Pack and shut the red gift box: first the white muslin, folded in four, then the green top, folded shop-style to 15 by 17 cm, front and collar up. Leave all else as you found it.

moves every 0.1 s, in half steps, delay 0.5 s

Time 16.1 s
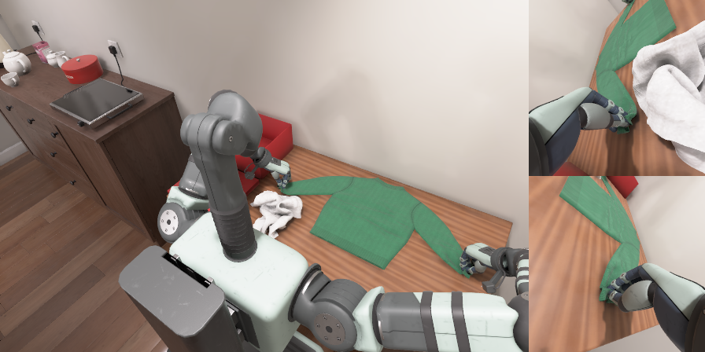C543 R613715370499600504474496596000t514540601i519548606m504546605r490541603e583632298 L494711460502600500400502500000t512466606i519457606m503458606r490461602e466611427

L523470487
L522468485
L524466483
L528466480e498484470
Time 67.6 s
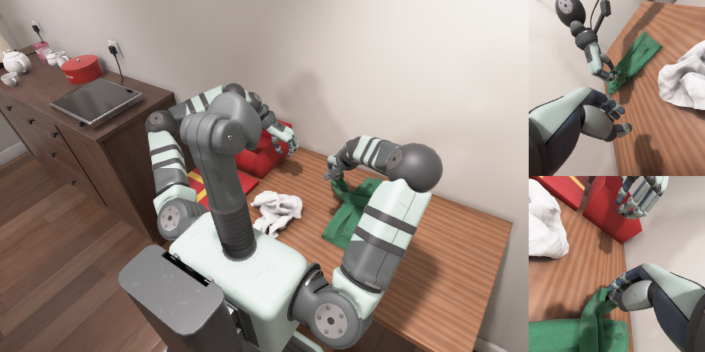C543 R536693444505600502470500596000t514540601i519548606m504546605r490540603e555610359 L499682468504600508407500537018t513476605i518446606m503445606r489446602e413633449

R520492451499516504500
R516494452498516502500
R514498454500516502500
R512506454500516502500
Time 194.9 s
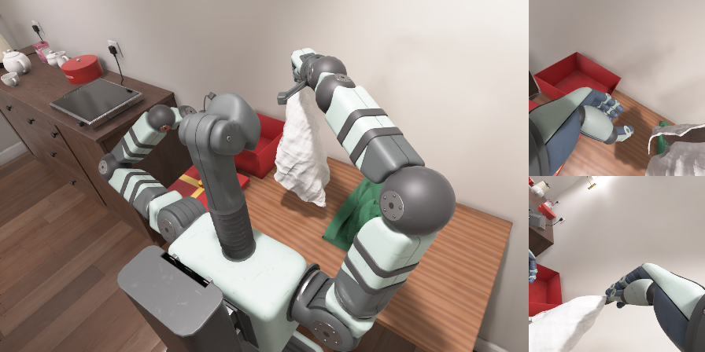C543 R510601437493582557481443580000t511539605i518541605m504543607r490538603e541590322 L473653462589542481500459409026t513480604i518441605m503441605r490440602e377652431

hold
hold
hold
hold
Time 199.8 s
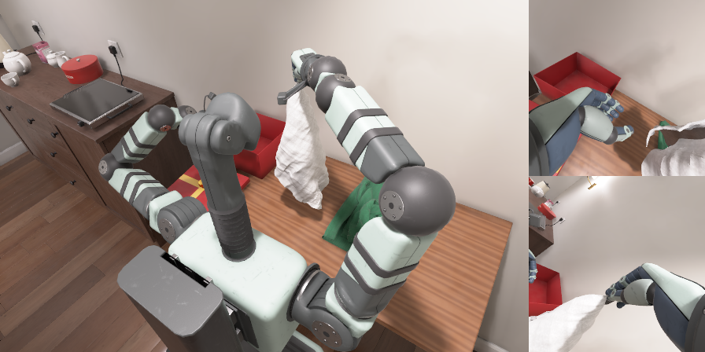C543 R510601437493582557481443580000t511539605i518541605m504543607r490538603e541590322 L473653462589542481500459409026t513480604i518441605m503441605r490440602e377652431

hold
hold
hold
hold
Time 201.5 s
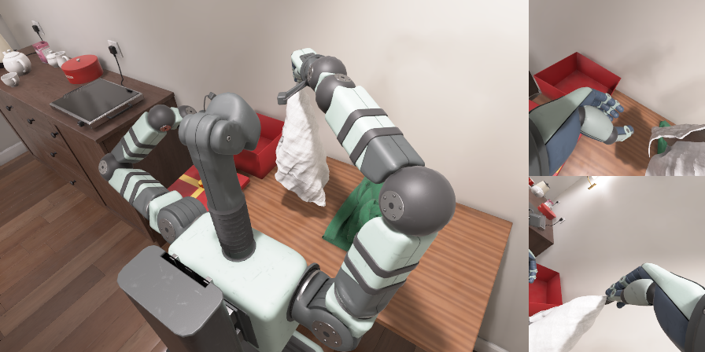C543 R510601437493582557481443580000t511539605i518541605m504543607r490538603e541590322 L473653462589542481500459409026t513480604i518441605m503441605r490440602e377652431

hold
hold
hold
hold
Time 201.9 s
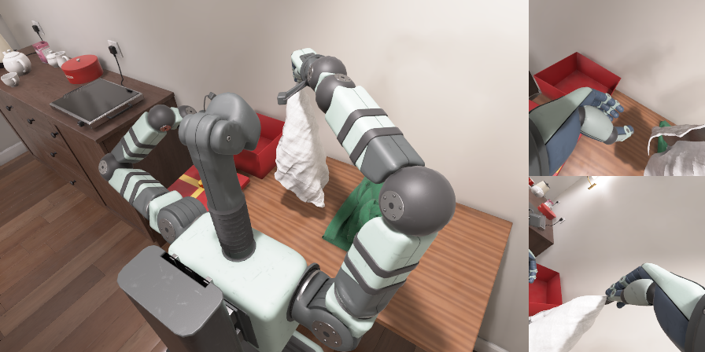C543 R510601437493582557481443580000t511539605i518541605m504543607r490538603e541590322 L473653462589542481500459409026t513480604i518441605m503441605r490440602e377652431

hold
hold
hold
hold
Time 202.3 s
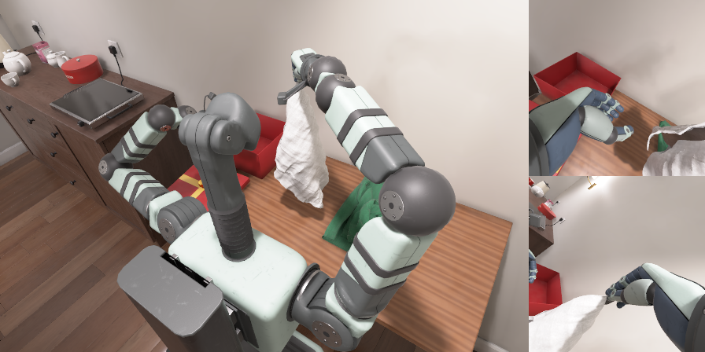C543 R510601437493582557481443580000t511539605i518541605m504543607r490538603e541590322 L473653462589542481500459409026t513480604i518441605m503441605r490440602e377652431

hold
hold
hold
hold
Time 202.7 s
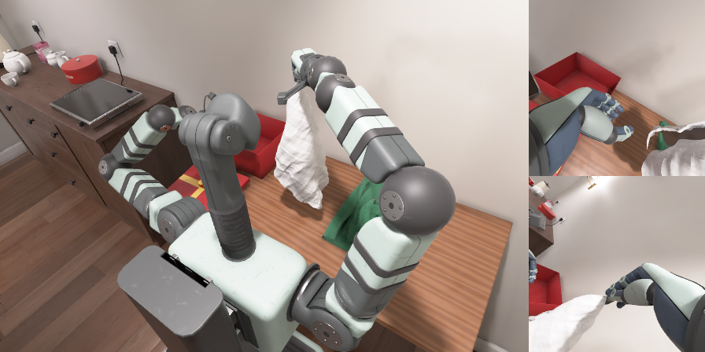C543 R510601437493582557481443580000t511539605i518541605m504543607r490538603e541590322 L473653462589542481500459409026t513480604i518441605m503441605r490440602e377652431

hold
hold
hold
hold
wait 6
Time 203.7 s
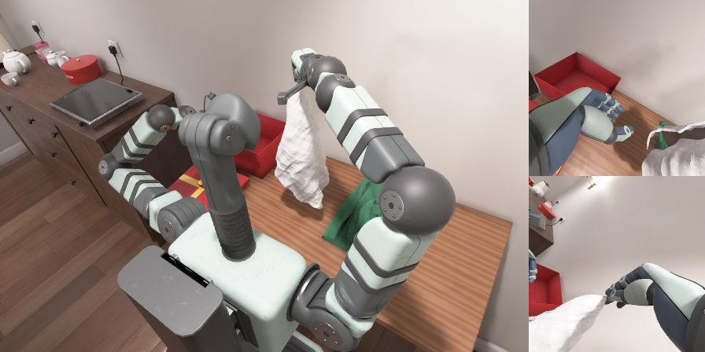C543 R510601437493582557481443580000t511539605i518541605m504543607r490538603e541590322 L473653462589542481500459409026t513480604i518441605m503441605r490440602e377652431

hold
hold
hold
hold
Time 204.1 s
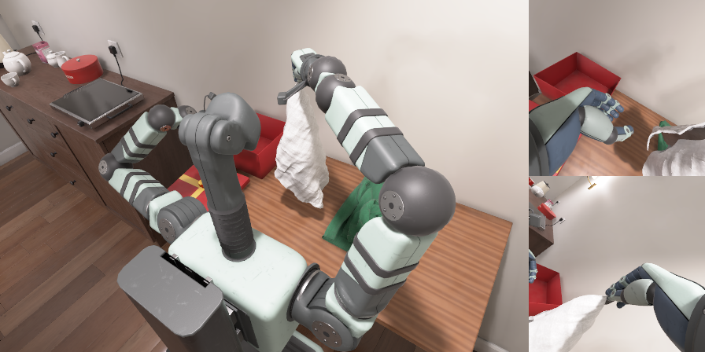C543 R510601437493582557481443580000t511539605i518541605m504543607r490538603e541590322 L473653462589542481500459409026t513480604i518441605m503441605r490440602e377652431

hold
hold
hold
hold
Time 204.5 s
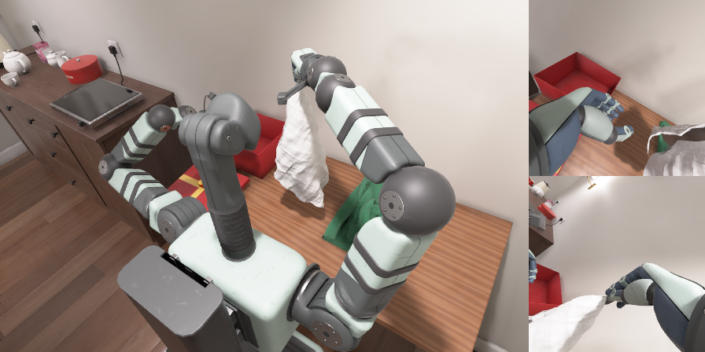C543 R510601437493582557481443580000t511539605i518541605m504543607r490538603e541590322 L473653462589542481500459409026t513480604i518441605m503441605r490440602e377652431

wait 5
L503500494496498501500t500501500i500498500m500498500r500499500
L505502489492494503500t500502500i500497500m500497500r500498500
L506504485491494505500
L506504483491492505500t500502500
L506506483489492505500
L508506485487490506500
L510508485485490506500
L512508482485490506500
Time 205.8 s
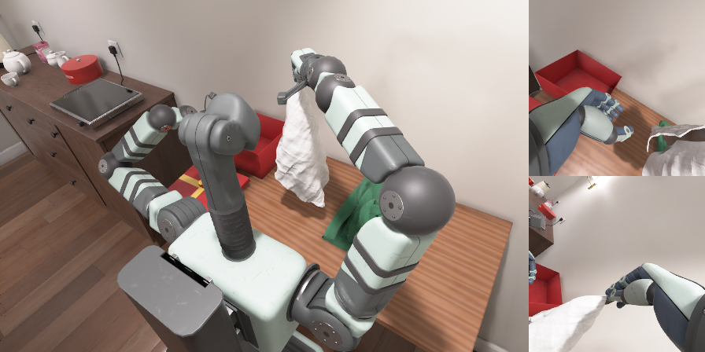C543 R510601437493582557481443580000t511539605i518541605m504543607r490538603e541590322 L474653462589542482502457410028t513481604i518441605m503441605r490440602e378651432

L514508482483488508500
L516510482483488508500
L516510482483488508500
L516510482483488508500
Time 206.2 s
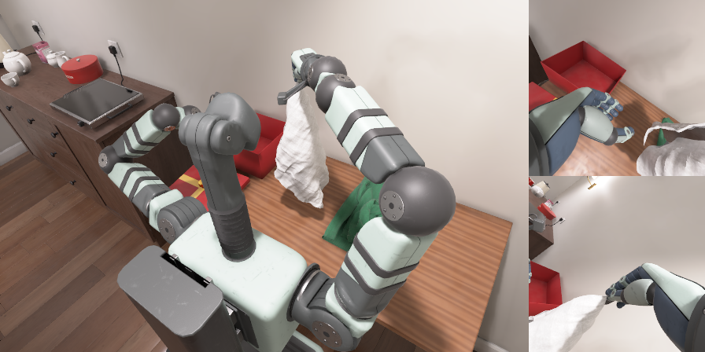C543 R510601437493582557481443580000t511539605i518541605m504543607r490538603e541590322 L475654458588545484510449415032t513483604i518439605m503438605r490438602e380645433

L516510484481486508500
L518510484481486506500
L518512484485488506500
L518512486487492506500e528482511
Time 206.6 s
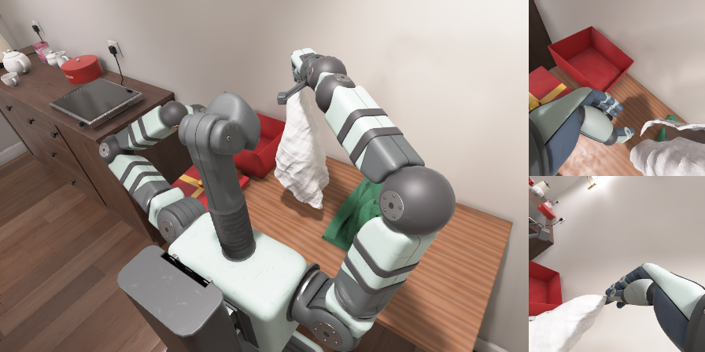C543 R510601437493582557481443580000t511539605i518541605m504543607r490538603e541590322 L478657455587548485520439423032t513483604i518439605m503438605r490438602e384638434

L519512488492496503500
L519512490
L519510492
L521510491
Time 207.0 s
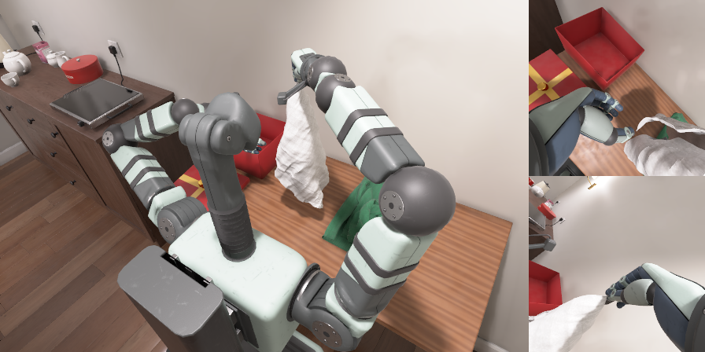C543 R510601437493582557481443580000t511539605i518541605m504543607r490538603e541590322 L482660452585551487531431435032t513483604i518439605m503438605r490438602e389630435

L522512495
L522510497
L518508498
L516508496
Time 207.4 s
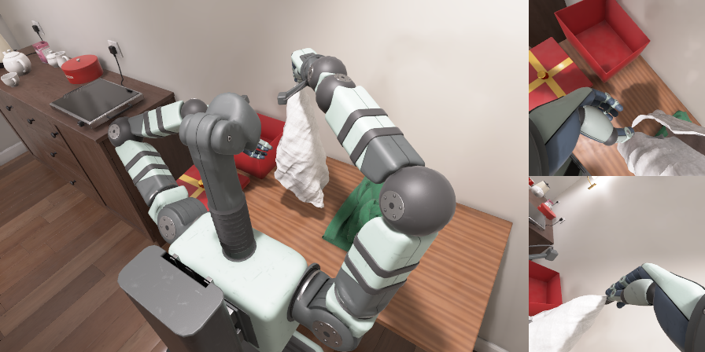C543 R510601437493582557481443580000t511539605i518541605m504543607r490538603e541590322 L486663450584552487536428441032t513483604i518439605m503438605r490438602e393627436

L514508496
L512506498
L508502499
hold
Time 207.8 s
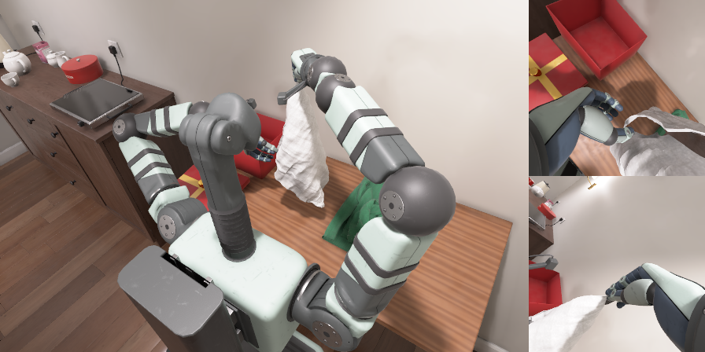C543 R510601437493582557481443580000t511539605i518541605m504543607r490538603e541590322 L490666449584552487536428441032t513483604i518439605m503438605r490438602e397625438

hold
hold
hold
hold
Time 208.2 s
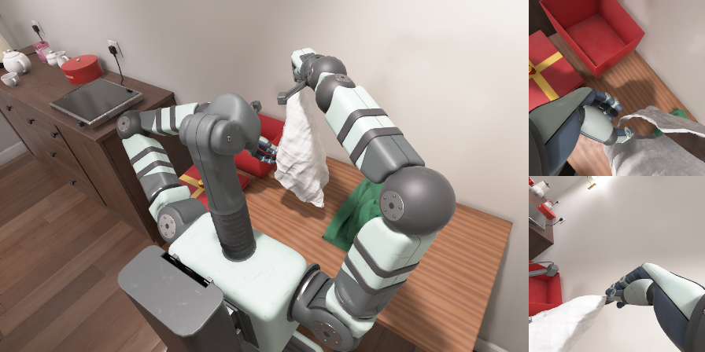C543 R510601437493582557481443580000t511539605i518541605m504543607r490538603e541590322 L493667449584552487536428441032t513483604i518439605m503438605r490438602e400624439

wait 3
Lt500497500i500502500m501503500r500503500
Lt500495500i500504500m501505500r500505500
Lt500495500i500504500m500505500r500505500
Lt500495500i500504500m500505500r500505500
Lt500496500i500504500m500505500r500505500
Lt500496500i500504500m500505500r500505500
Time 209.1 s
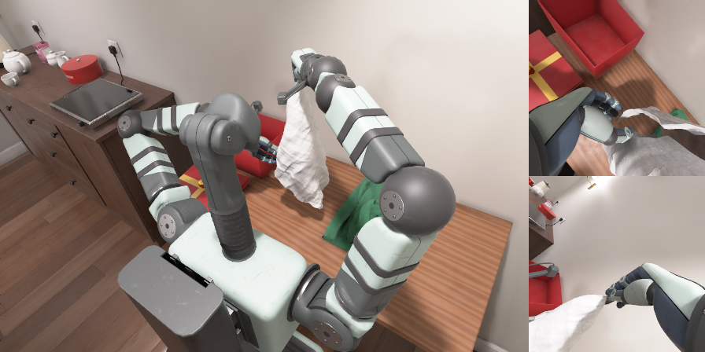C543 R510601437493582557481443580000t511539605i518541605m504543607r490538603e541590322 L494668449584552487536428441032t513483604i518439605m503439605r490438602e400624439

Lt500496500i500504500m500505500r500505500
Lt500496500i500504500m500505500r500505500
Lt500496500i500504500m500505500r500505500
Lt500496500i500505500m500505500r500505500
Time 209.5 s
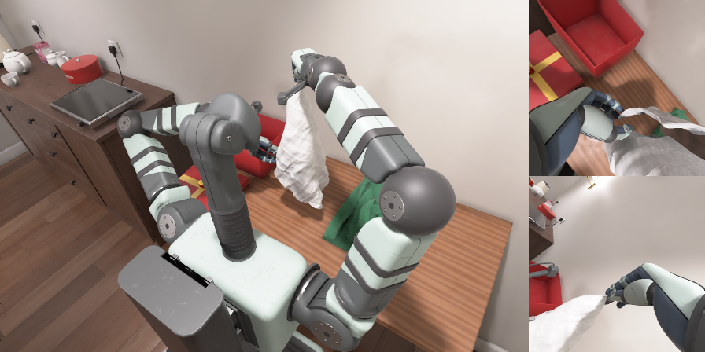C543 R510601437493582557481443580000t511539605i518541605m504543607r490538603e541590322 L494668449585552487536428441021t513477604i518443605m503444605r490444602e400624439

Lt500496500i500505500m500505500r500506500
Lt500496500i500505500m500506500r500506500
Lt500495500i500505500m500506500r500506500
Lt500495500i500505500m500506500r500506500
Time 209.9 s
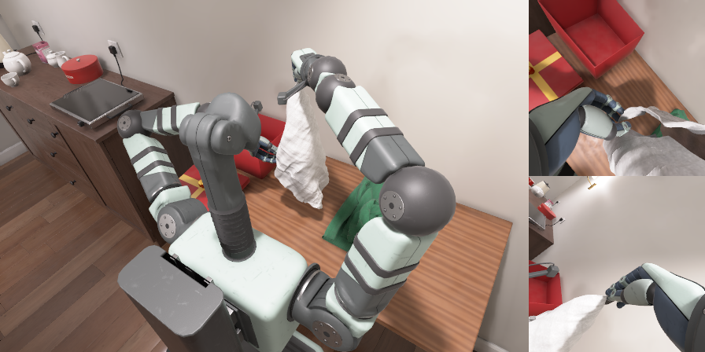C543 R510601437493582557481443580000t511539605i518541605m504543607r490538603e541590322 L494668449585552487536428441011t513473604i518448605m503451605r490450602e400624439

Lt500495500i500506499
Lt500493499i500507498m500504499
Li499504498
Lt502482493i498509496m501507496
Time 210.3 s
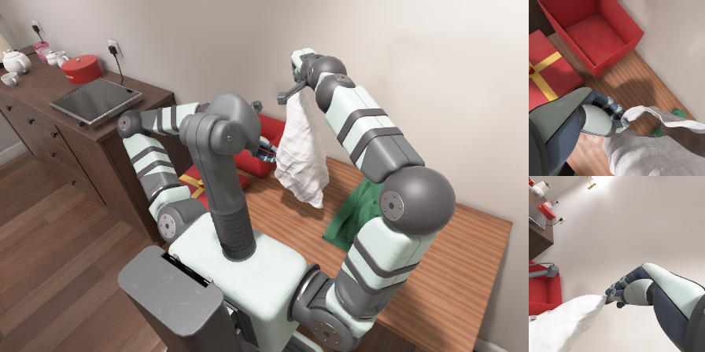C543 R510601437493582557481443580000t511539605i518541605m504543607r490538603e541590322 L494668449584552487536428441000t513468605i518454605m503457606r490457603e400624439

Lt503471486i498515493m501510494
Lt505466481i498519491m501512493
Lt505468482
hold
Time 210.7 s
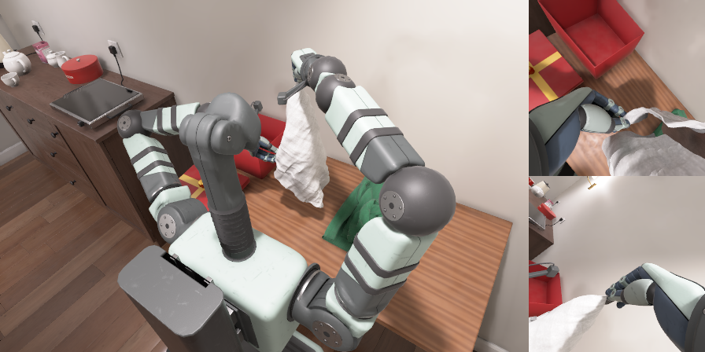C543 R510601437493582557481443580000t511539605i518541605m504543607r490538603e541590322 L494668449584552487536428441000t512468606i518457606m503459607r490462603e400624439

Lm500510494
hold
hold
Lt504471483
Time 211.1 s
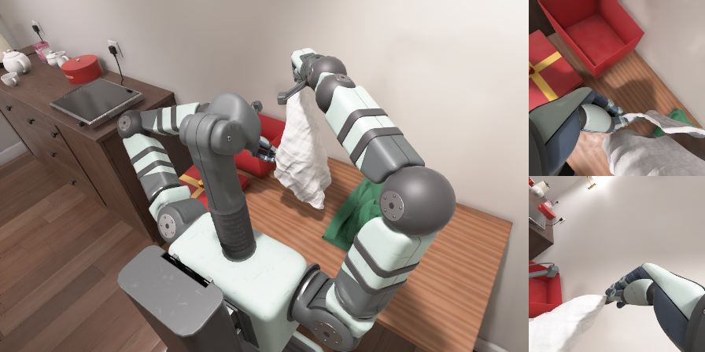C543 R510601437493582557481443580000t511539605i518541605m504543607r490538603e541590322 L494668449584552487536428441000t513464605i517458605m505461606r490462603e400624439

hold
hold
hold
hold
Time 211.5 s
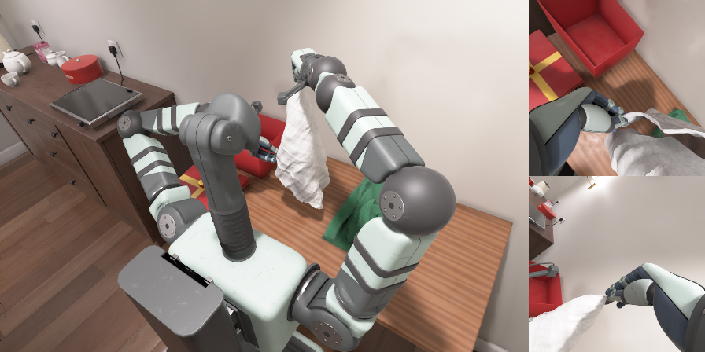C543 R510601437493582557481443580000t511539605i518541605m504543607r490538603e541590322 L494668449584552487536428441000t512463604i518458605m504462606r490462603e400624439

hold
hold
hold
hold
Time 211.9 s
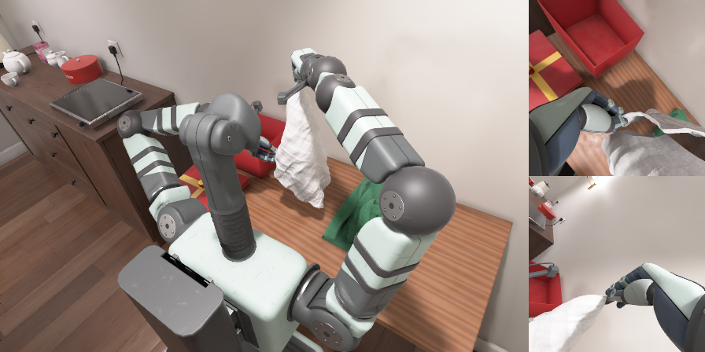C543 R510601437493582557481443580000t511539605i518541605m504543607r490538603e541590322 L494668449585552487536428441000t512463604i518458605m504462606r490462603e400624439

R501498496500496500500 L498496498502502502500
R501500496500494498500e519508508 L494494501504502501500
R503500496502492498500e526510511 L494494503506504501500
R503500496502492498500 L492494503506506501500
R503500496500492498500e521508509 L491492505506504501500
